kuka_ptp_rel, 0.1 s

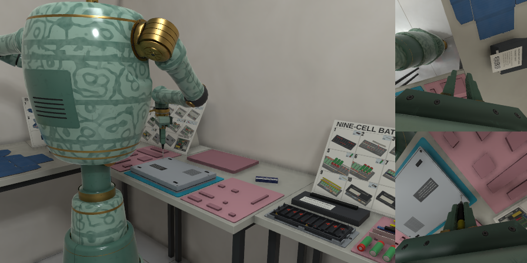R joints 54 6 -75 72 84 -105 143, 440 -2 117, 0 0 -100, 74 68 0, 14. L joints 42 90 -71 131 90 -79 18, 264 387 199, 1 0 -100, 76 64 1, 22. Torso joints 467. Base. Camera -842 -786 506, 88 42 -22, 43 -90 1

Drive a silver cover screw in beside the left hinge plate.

R: PTP_REL {A1 0.25, A2 0.06, A3 -0.38, A4 0.03, A5 0.21, A6 0.26, A7 -12.82}
R: GRIP(0.4)
